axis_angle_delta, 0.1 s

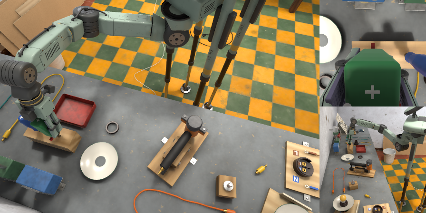R 855 8 152, 20 13 -97, 53 -85 -1, 42. Base. Camera 750 466 824, -32 -34 -89, -74 68 0

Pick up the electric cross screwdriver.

position: 0.0 0.0 2.1; rotation: 0.25 -0.97 -0.03 0.2; gripper: 3.2
base: 0.0 0.0 0.0
